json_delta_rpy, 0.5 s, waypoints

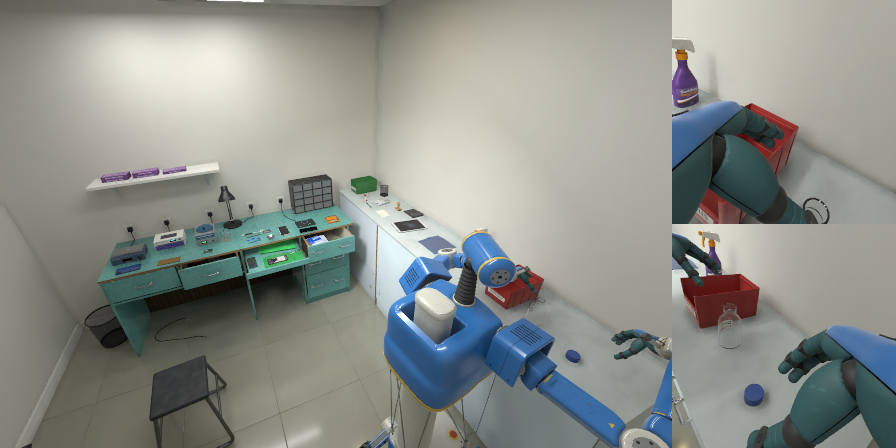R 418 -373 1137, -19 44 -88, 92 39 -1, 67, tips 15 6 125, 21 88 126, 4 88 125. L 540 -9 1116, 52 -60 -61, -74 -67 2, 96, tips 15 12 123, 21 -106 124, 4 -106 125. Base. Camera -756 -513 2043, 42 78 -47, 87 -49 -4

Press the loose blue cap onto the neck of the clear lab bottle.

{"right": {"position": {"x": 49.3, "y": 62.2, "z": -50.1}, "rotation": {"roll": -10.9, "pitch": -5.0, "yaw": 34.4}, "grip": 0.70, "thumb": {"thumb_x": 0.2, "thumb_y": -0.4, "thumb_z": 0.0}, "index": {"index_x": 0.0, "index_y": 0.8, "index_z": -0.1}, "middle": {"middle_x": 0.0, "middle_y": 0.2, "middle_z": 0.0}}, "left": {"position": {"x": 6.6, "y": -25.4, "z": -41.3}, "rotation": {"roll": -0.5, "pitch": -2.4, "yaw": 5.5}}, "base": {"forward": 0.0, "left": -0.1, "turn_left": 0.0}}
